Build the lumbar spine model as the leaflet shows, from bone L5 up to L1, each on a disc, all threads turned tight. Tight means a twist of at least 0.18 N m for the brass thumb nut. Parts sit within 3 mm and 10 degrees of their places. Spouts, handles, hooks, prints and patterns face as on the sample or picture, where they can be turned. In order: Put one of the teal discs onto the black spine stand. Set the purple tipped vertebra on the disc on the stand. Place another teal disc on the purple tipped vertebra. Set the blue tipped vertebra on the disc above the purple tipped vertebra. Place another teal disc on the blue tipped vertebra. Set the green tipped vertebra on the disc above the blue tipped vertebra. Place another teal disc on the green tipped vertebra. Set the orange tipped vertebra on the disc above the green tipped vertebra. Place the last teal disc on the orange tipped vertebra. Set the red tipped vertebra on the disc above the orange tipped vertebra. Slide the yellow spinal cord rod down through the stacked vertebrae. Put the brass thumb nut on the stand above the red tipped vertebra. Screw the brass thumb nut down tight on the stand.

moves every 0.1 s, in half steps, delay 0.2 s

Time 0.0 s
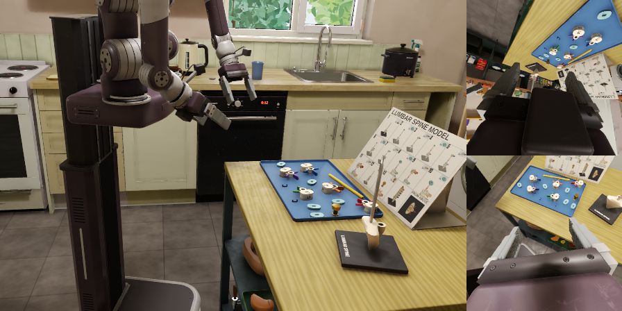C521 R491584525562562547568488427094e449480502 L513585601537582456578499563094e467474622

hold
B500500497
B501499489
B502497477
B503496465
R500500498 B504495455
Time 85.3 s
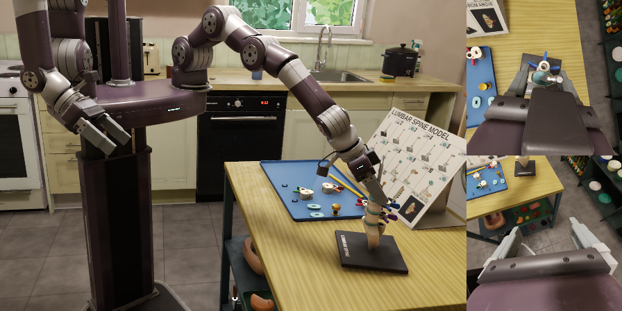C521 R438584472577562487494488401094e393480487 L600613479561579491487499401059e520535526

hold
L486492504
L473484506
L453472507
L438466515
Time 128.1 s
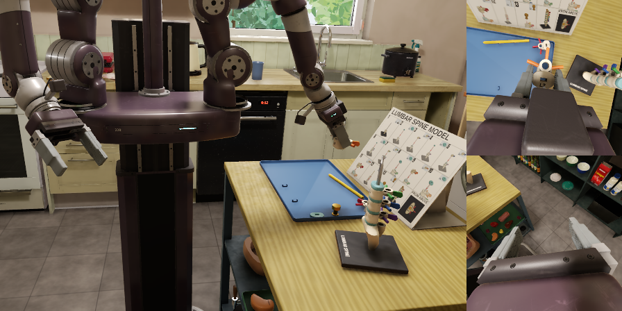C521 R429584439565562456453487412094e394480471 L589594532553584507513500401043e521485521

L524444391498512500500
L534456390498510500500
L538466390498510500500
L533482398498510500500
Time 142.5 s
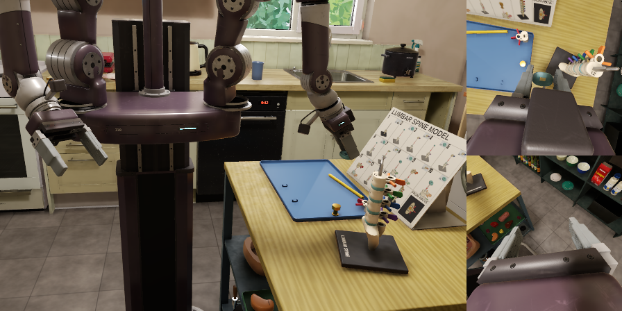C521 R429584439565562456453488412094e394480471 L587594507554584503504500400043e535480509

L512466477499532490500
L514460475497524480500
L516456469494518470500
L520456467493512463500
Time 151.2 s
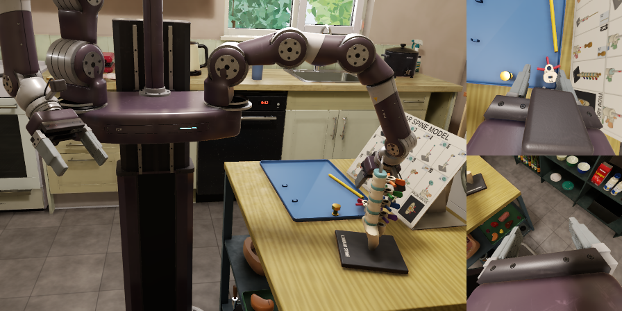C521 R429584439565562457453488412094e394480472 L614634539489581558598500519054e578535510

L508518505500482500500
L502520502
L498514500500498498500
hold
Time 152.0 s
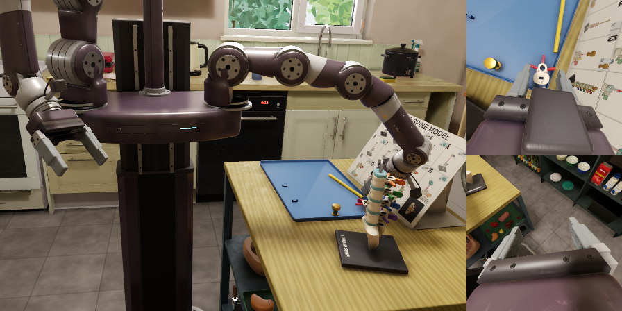C521 R429584439565562457453488412094e394480472 L618639541479581556593499537054e578547512

L498524502
L496538502
L498544500500502500500
L498540500
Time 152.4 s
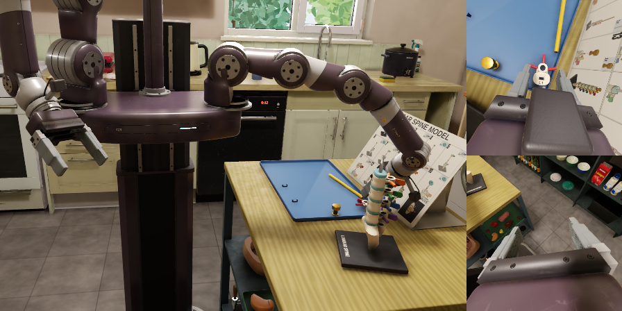C521 R429584439565562457453488412094e394480472 L618644541479580556593499537054e578552512

L498526500
L498512500
hold
hold
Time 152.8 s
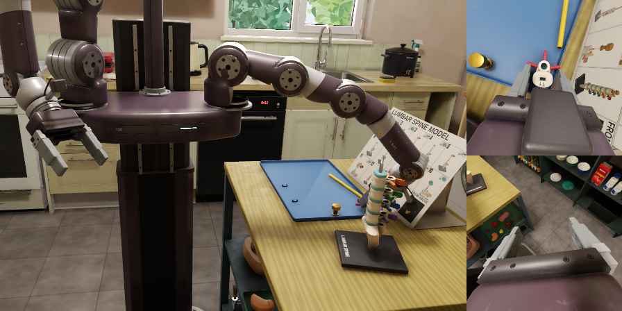C521 R429584439565562457453488412094e394480472 L618650541479580556593499536054e576560512

L498498500500500500460
L498498500500500500460
L498498500500500500460
L498498502500500498490
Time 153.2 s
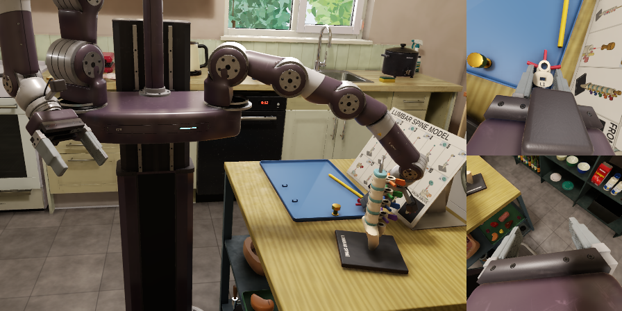C521 R429584439565562456453488412094e394480472 L618650541479580556593499536041e576560512

L498498502500500498490
L498498500500500500490
hold
hold
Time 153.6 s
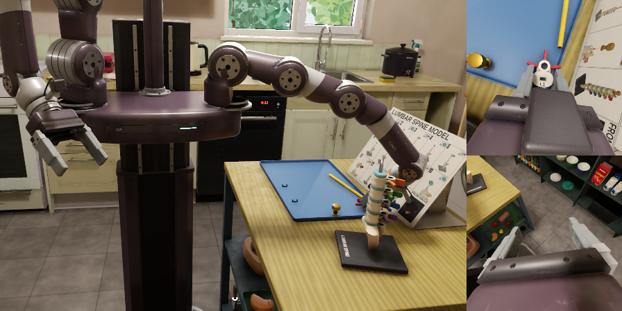C521 R429584439565562456453488412094e394480472 L618650541479580556593499536041e576560512

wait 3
L498486500
L500468500
L498442498500504500500
L496422494500510500500
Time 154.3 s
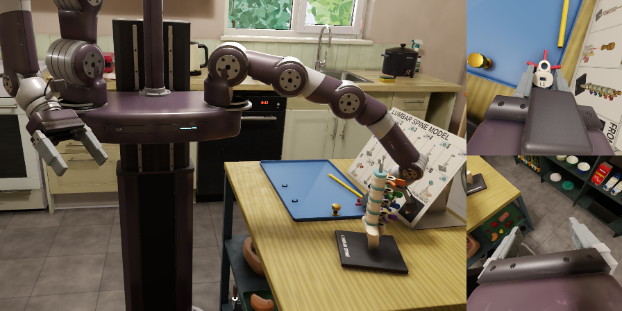C521 R429584439565562456453487412094e394480472 L618648541480580556593499536041e577557512

L493402485500520500500
L492390477500530500500
L490386473500536502500
L490390471500538502500
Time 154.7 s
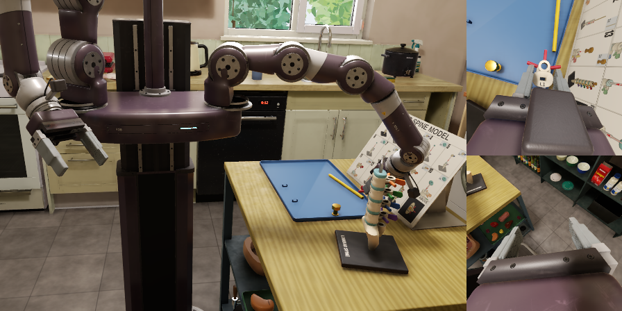C521 R429584439565562456453487412094e394480471 L618632539487581558597498525041e577532509

L492394471502538502500
L492400471502538502500
L492408471500538502500
L492412469500538500500
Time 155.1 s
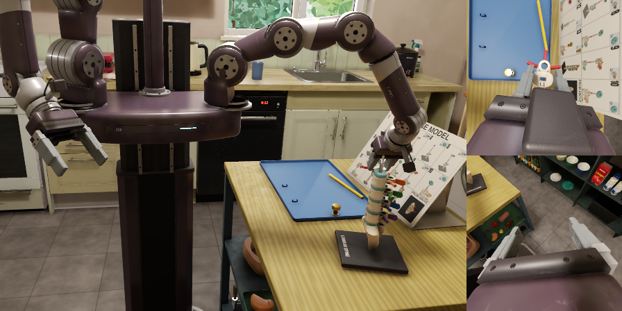C521 R429584439565562456453488412094e394480472 L616610533503580560600498498041e570509505

L492418469500538500500
L492424469500540500500
L492430469500540502500
L490436467502538502500
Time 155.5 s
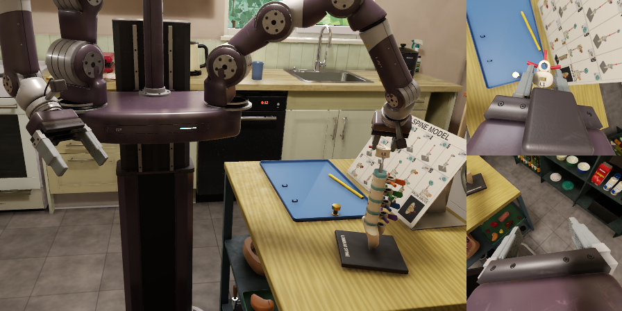C521 R429584439565562456453487412094e394480472 L615593527519580557595498470041e559492503

L490444467500538500500
L492450469500538500500
L492454469500538500500
L490460467500540500500
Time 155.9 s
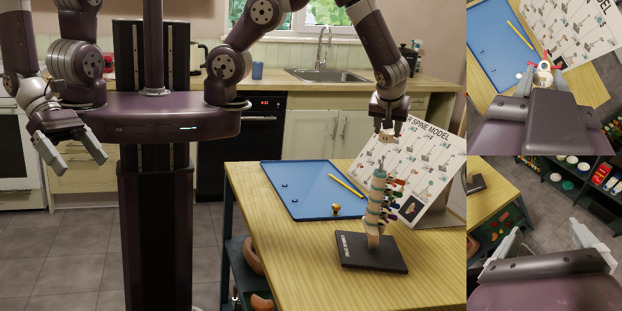C521 R429584439565562456453487412094e394480472 L613581520534580549583499444041e548482503

L490468467500540500500
L490472467500538500500
L490478467500538500500
L490482467500540500500
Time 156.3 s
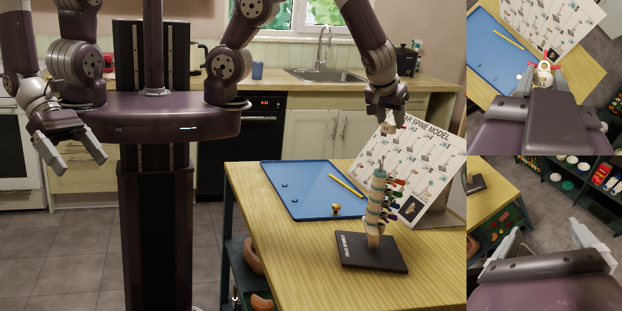C521 R429584439565562456453488412094e394480472 L612573513547580538564499423041e540475504

L488488467500540500500
L488494467500538500500
L488500465498538500500
L488506465498538502500
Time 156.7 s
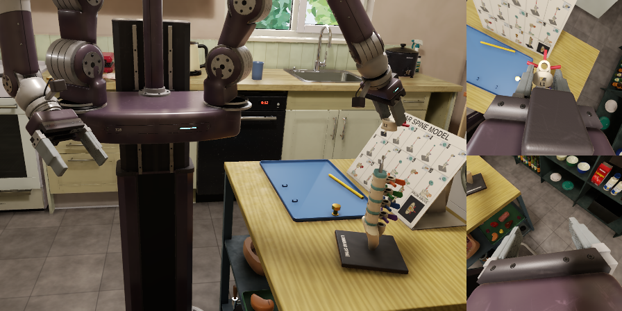C521 R429584439565562456453488412094e394480472 L610570506556579524540500408041e534472506

L488510467500540500500
L486514465500540500500
L481518455500538500500
L476520444500534500500
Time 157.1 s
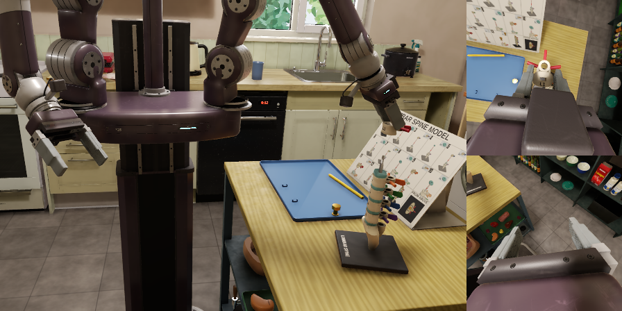C521 R429584439565562457453488412094e394480472 L607573498561579506509500400041e531473507

L472518438498528500500
L470514436498524500500
L476510446500518500500
L483504461500512500500
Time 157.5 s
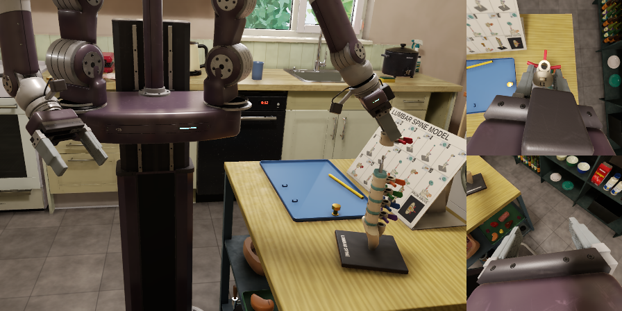C521 R429584439565562456453488412094e394480472 L603576487560579494490500400041e528476505

L491502479
hold
hold
hold
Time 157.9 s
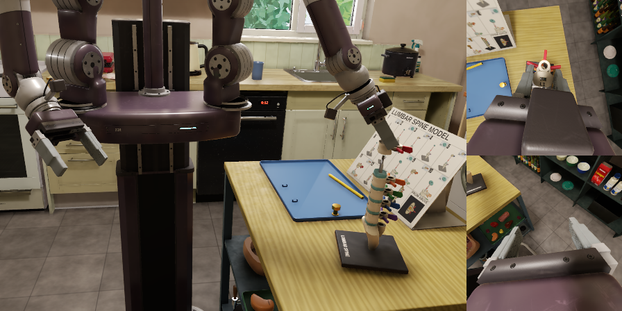C521 R429584439565562457453488412094e394480472 L600578480560579490483500401041e527477504

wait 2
L498502502
L498506502
L500508502
L500508500
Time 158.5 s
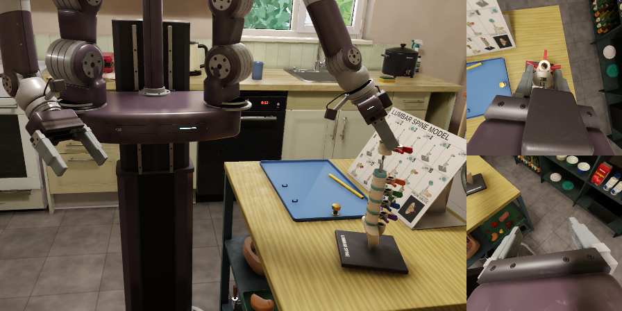C521 R429584439565562457453488412094e394480472 L600578480560580490483500401041e528478504

L498510500
L498510500
L498510502
L498510502
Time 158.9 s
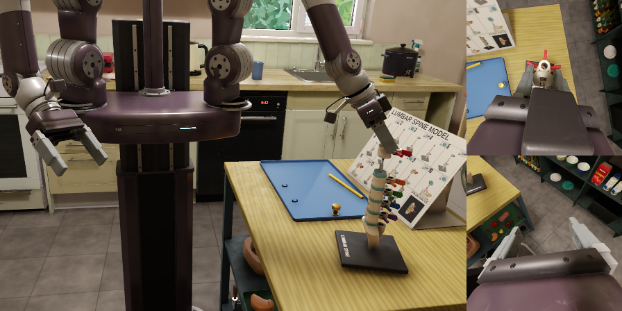C521 R429584439565562457453488412094e394480472 L600581480560579490483500401041e528480504

L500510500
L498510500
L498508500
L498510502
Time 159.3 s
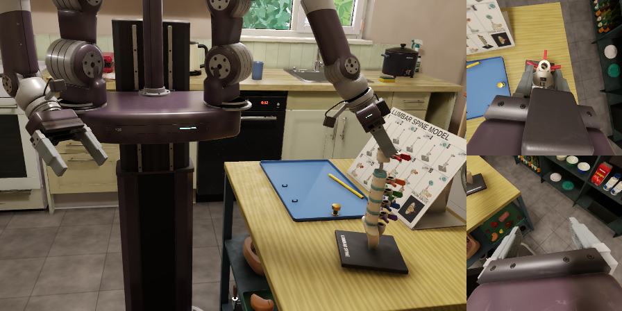C521 R429584439565562457453488412094e394480472 L600583480560579490483500401041e529482503

L498510502
L500510502
L498508500
L498508500
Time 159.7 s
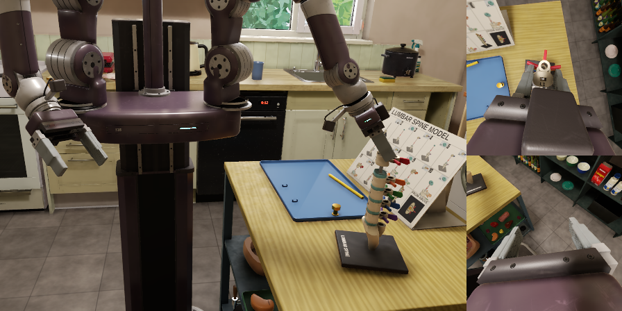C521 R429584439565562457453488412094e394480472 L600585480560579490483500401041e529484503

hold
hold
hold
L498506502
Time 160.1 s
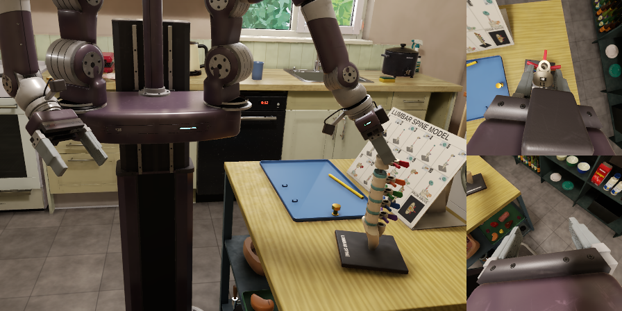C521 R429584439565562457453488412094e394480472 L600587480560579490483500401041e530485503

L498514500
L500516500
L500514500500500500516
hold
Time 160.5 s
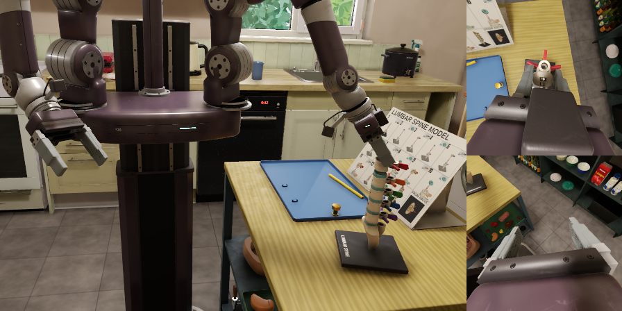C521 R429584439565562457453488412094e394480472 L600589480560579490483500401041e530487502

hold
hold
hold
hold
L488494503
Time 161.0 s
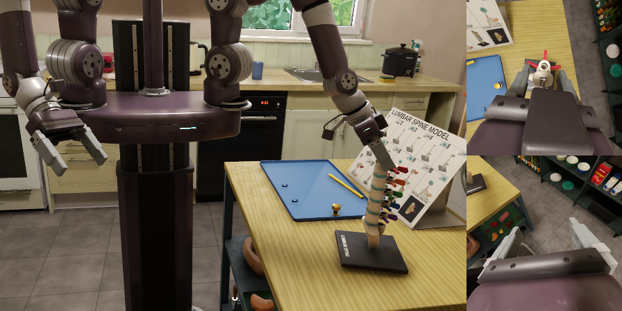C521 R429584439565562457453488412094e394480472 L600591480560579490483500401057e531488502

L474486506
L453474509
L441468514500502500500
L446480524504508500500
L463500538510516499500
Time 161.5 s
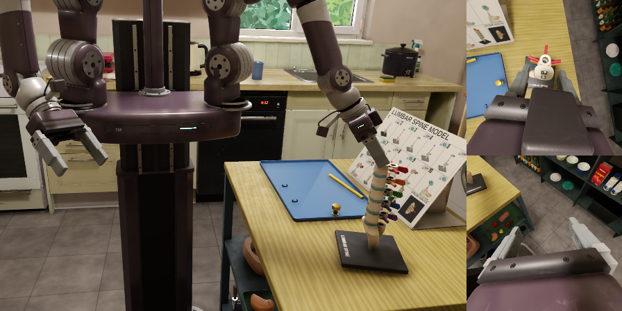C521 R429584439565562457453488412094e394480472 L592586482560579489482500402057e523483505

L486522551516526497500
L504538558520530497500
L512548563522530500500
L513552567524530502500
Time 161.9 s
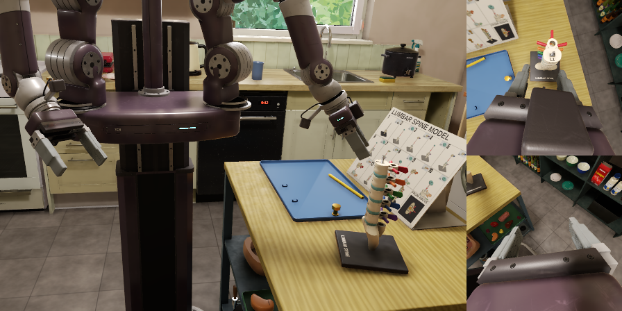C521 R429584439565562457453488412094e394480472 L588588490560579488469508405057e520485510

L517556575527524510500
L520560586529518518477
L526564590529514522500
L530566592526516524500
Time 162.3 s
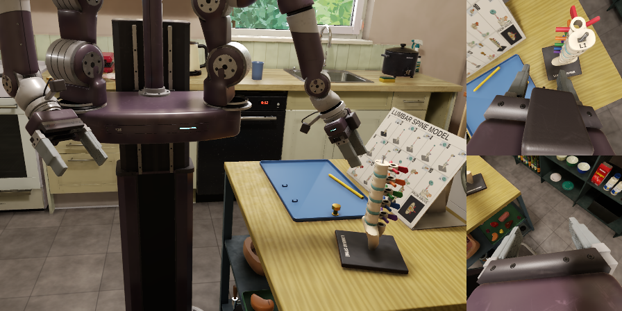C521 R429584439565562457453488412094e394480472 L591600504554584491451522416057e530491514

L534566593522518526500
L536564593520520527500
L540562593516522527500
L546560591512524527500e584552556
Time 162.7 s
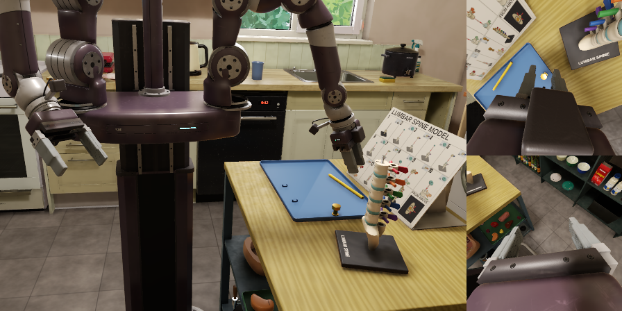C521 R429584439565562457454488412094e394480471 L598616524535594502435526428034e547500521

Re500500500 L548560588506526526500e558574556
L550556584504528524500e548582553
L548554582502528524500
L551556578500528524500
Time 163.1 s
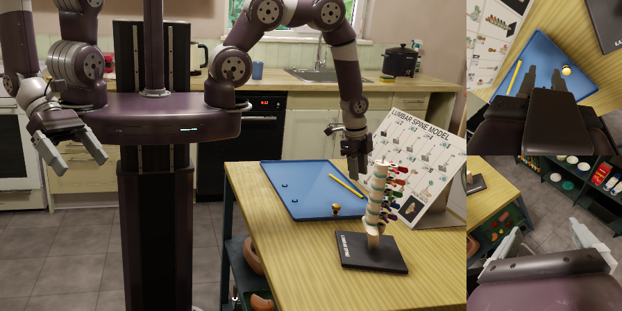C521 R429584439565562456454487412094e394480472 L607627541519598503421517441034e562513532

L553552570499528520500
L546548557499526514500
L528540532500516506500
L511532511
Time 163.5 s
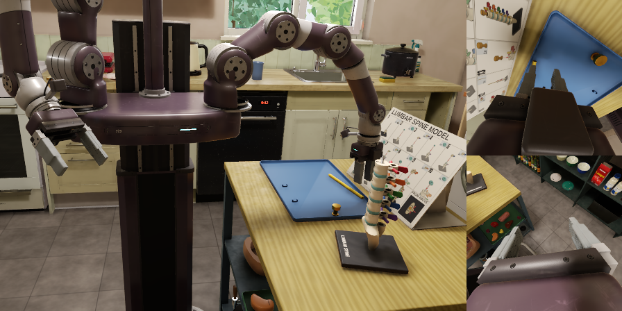C521 R429584439565562457454487412094e394480472 L618640558501600501408502460034e570533541

L502516498
hold
hold
hold
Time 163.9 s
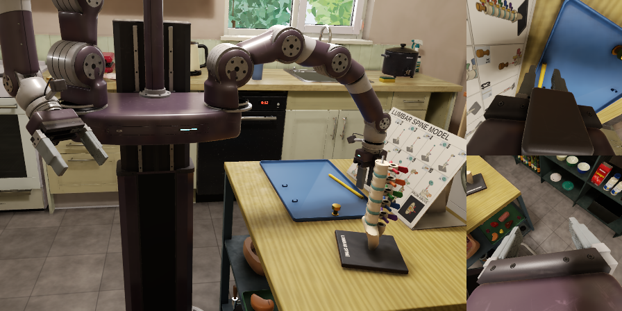C521 R429584439565562456453488412094e394480472 L619644559501600501407501462034e571539542

hold
hold
hold
L500496496
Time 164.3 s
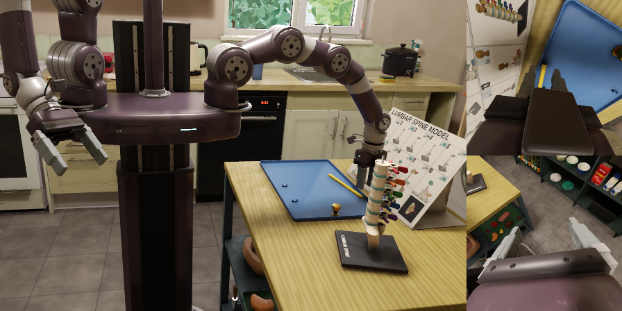C521 R429584439565562456453487412094e394480472 L619645559501600501407501462034e571539542

hold
hold
hold
L496510500
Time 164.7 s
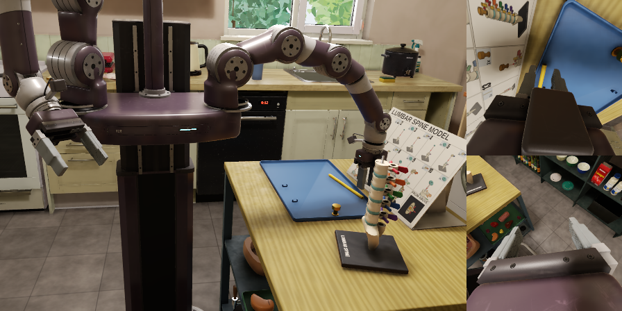C521 R429584439565562456453487412094e394480472 L620644559501600501407502462034e571539542

L496524500
L496540500
L500546498500502500500
L498540498
L498526498
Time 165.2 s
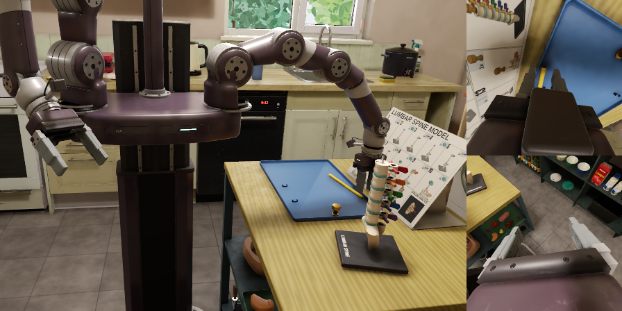C521 R429584439565562456453487412094e394480472 L619651559501600501407501463034e571546542

L498510500
L498502500
hold
L498498500500500500466
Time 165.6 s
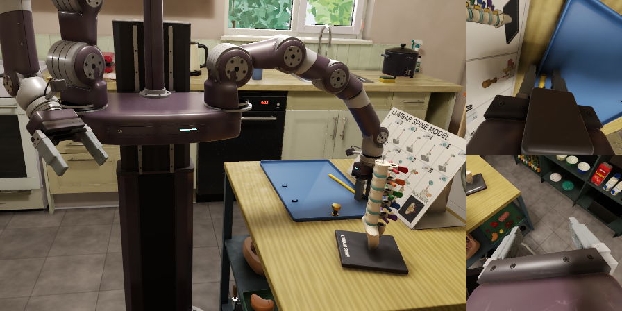C521 R429584439565562456453487412094e394480472 L619656559501600501407501463034e571550542

hold
hold
hold
hold
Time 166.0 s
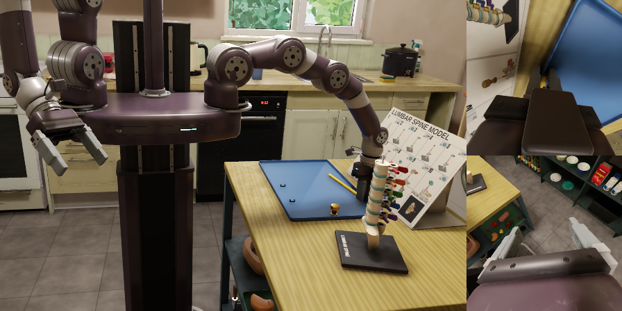C521 R429584439565562456453487412094e394480472 L619656559501600501407501464015e571550542

hold
hold
hold
hold
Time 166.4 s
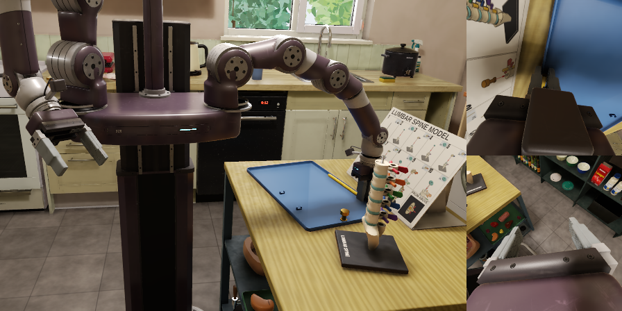C521 R429584439565562456453487412094e394480472 L619656559501600500407501463014e571550542

hold
hold
hold
hold
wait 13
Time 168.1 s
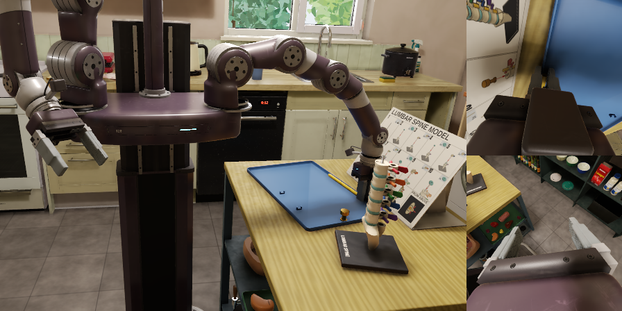C521 R429584439565562456453487412094e394480472 L619656559501600500407501463014e571550542

hold
hold
hold
hold
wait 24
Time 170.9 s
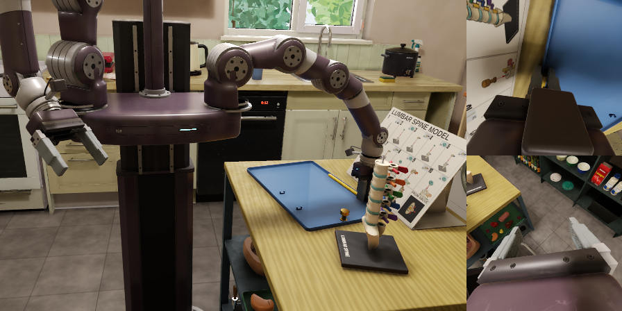C521 R429584439565562456453487412094e394480472 L619656559501600500407501463014e571550542

hold
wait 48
L500498500500504500500
L500498500500508500500
L500498500500512500500
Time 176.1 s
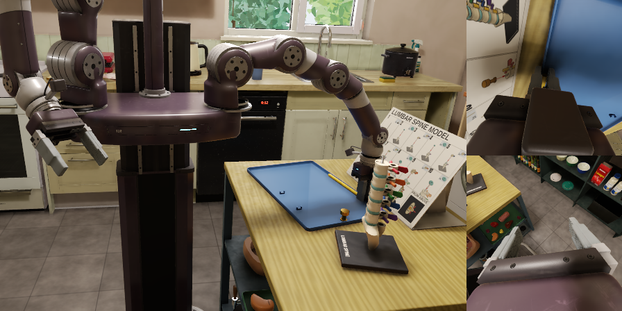C521 R429584439565562456453487412094e394480472 L619656559501600501407501464014e571550542

L500498500500512500500
L500498500500514500500
L500498500500514500500
L500498500500514500500
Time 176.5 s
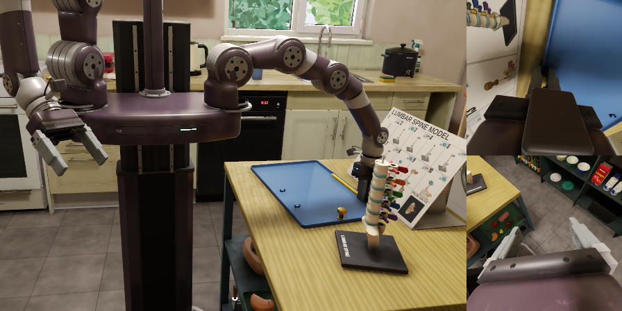C521 R429584439565562456453487412094e394480472 L620656559501600501404501472014e571551542

L500498500500510500500
L500498500500508500500
L498498500500506500500
L498498500500504500510
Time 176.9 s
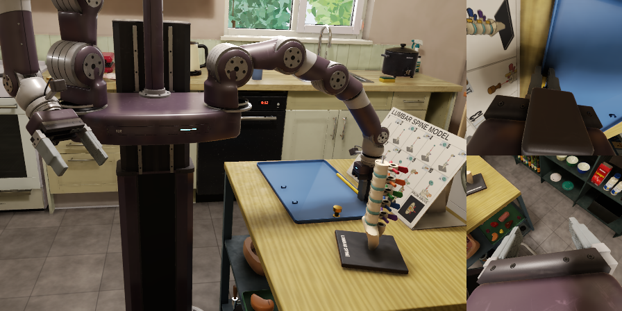C521 R429584439565562456453487412094e394480472 L620656559501600500402501480014e571551542

hold
hold
hold
L498496498
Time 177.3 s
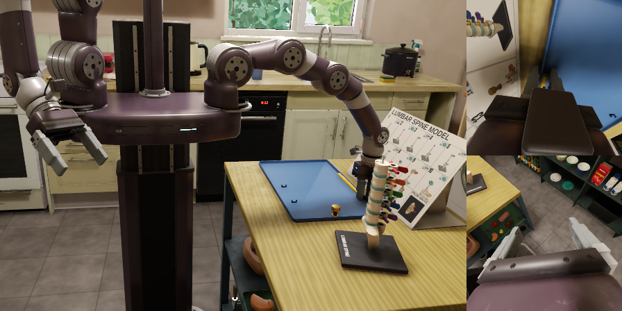C521 R429584439565562456453487412094e394480472 L620656560501600500402501482024e571551542

L498490498
L498482498
L498472500
L500466500
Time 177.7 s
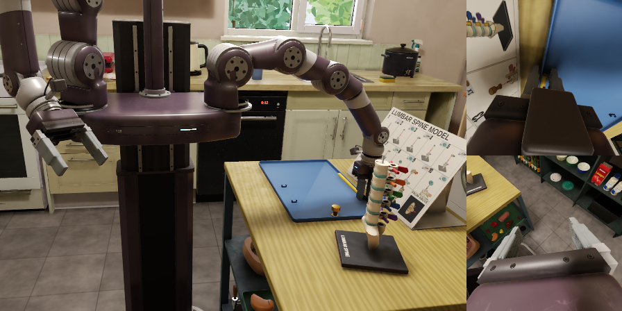C521 R429584439565562456453487412094e394480472 L620654559501600500402501482024e571550542

L498476500
hold
hold
hold
